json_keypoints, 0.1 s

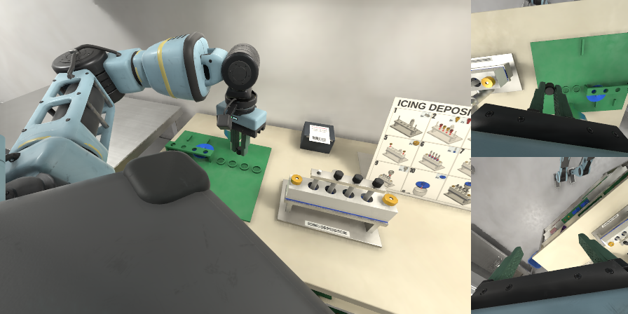R 349 -314 1306, 0 0 -100, 0 100 0, 110. L 383 345 1081, 1 0 -100, -20 98 0, 18. Base. Head 48 43. Camera 114 62 1411, 49 55 -68, 75 -67 0
{"right": {"points": [348.5, -314.0, 1425.6, 348.6, -378.7, 1305.4, 348.7, -248.7, 1305.8]}, "left": {"points": [382.1, 344.8, 1201.2, 378.9, 364.0, 1081.3, 386.6, 326.8, 1081.2]}, "base": [0.0, 0.0, 0.000], "head": [0.842, 0.745]}

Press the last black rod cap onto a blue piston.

{"right": {"points": [348.9, -314.4, 1424.5, 348.8, -378.9, 1304.2, 348.9, -248.9, 1304.7]}, "left": {"points": [407.8, 301.2, 1207.9, 405.9, 315.4, 1087.8, 411.8, 287.0, 1087.9]}, "base": [-0.1, 0.0, 0.000], "head": [0.841, 0.745]}
